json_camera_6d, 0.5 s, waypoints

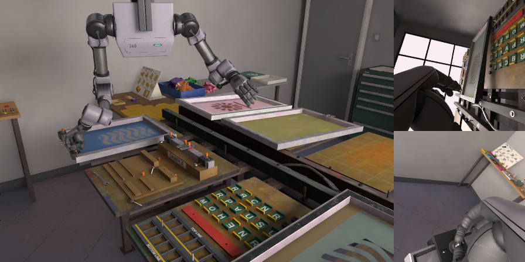R -585 94 1491, 1 93 36, -95 -10 28, 0, tips 15 36 109, 22 55 110, 5 45 63, -12 43 55, -28 40 51. L 236 -128 1383, 62 79 1, 13 -11 99, 96, tips 15 12 123, 26 -105 124, 5 -106 125, -16 -106 122, -40 -102 103. Base. Camera 668, 0 -93 -36
{"right": {"position": [-0.585, 0.094, 1.491], "rotation": [-0.301, 0.343, -0.890, -0.954, -0.099, 0.284], "gripper": 0.000, "thumb": [0.015, 0.036, 0.109], "index": [0.022, 0.055, 0.110], "middle": [0.005, 0.045, 0.063], "ring": [-0.012, 0.043, 0.055], "little": [-0.028, 0.040, 0.051]}, "left": {"position": [0.236, -0.128, 1.383], "rotation": [-0.775, 0.608, 0.169, 0.128, -0.111, 0.986], "gripper": 0.096, "thumb": [0.015, 0.012, 0.123], "index": [0.026, -0.105, 0.124], "middle": [0.005, -0.106, 0.125], "ring": [-0.016, -0.106, 0.122], "little": [-0.040, -0.102, 0.103]}, "base": [0.000, 0.000, 0.000]}

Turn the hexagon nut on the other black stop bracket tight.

{"right": {"position": [-0.587, 0.096, 1.489], "rotation": [0.017, 0.365, -0.931, -1.000, 0.015, -0.012], "gripper": 0.001, "thumb": [0.015, 0.035, 0.109], "index": [0.022, 0.056, 0.110], "middle": [0.005, 0.044, 0.064], "ring": [-0.012, 0.042, 0.056], "little": [-0.027, 0.040, 0.051]}, "left": {"position": [0.236, -0.128, 1.383], "rotation": [-0.775, 0.608, 0.170, 0.128, -0.111, 0.985], "gripper": 0.096, "thumb": [0.015, 0.012, 0.123], "index": [0.026, -0.105, 0.124], "middle": [0.005, -0.106, 0.125], "ring": [-0.016, -0.106, 0.122], "little": [-0.040, -0.102, 0.103]}, "base": [0.000, 0.000, 0.000]}
